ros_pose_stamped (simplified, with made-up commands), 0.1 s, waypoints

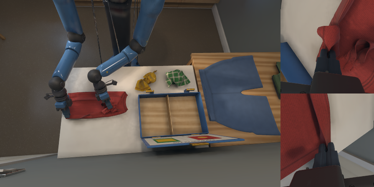R 584 -228 33, 62 10 -78, 77 12 63, 4. L 504 25 60, 52 34 -78, -66 -42 -63, 4. Base. Camera 695 173 947, -32 4 -95, -10 99 7
right_pose: {position: {x: 0.5842, y: -0.2281, z: 0.0334}, orientation: {x: 0.613, y: 0.717, z: 0.254, w: 0.215}}
right_gripper: {position: 0.0040}
left_pose: {position: {x: 0.5043, y: 0.0249, z: 0.0602}, orientation: {x: -0.827, y: 0.454, z: -0.156, w: 0.294}}
left_gripper: {position: 0.0036}
base: {forward: 0.0000, left: 0.0000, turn_left: 0.000}

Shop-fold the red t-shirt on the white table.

right_pose: {position: {x: 0.5822, y: -0.2290, z: 0.0321}, orientation: {x: 0.609, y: 0.713, z: 0.264, w: 0.225}}
right_gripper: {position: 0.0022}
left_pose: {position: {x: 0.4981, y: 0.0236, z: 0.0559}, orientation: {x: -0.830, y: 0.438, z: -0.155, w: 0.308}}
left_gripper: {position: 0.0012}
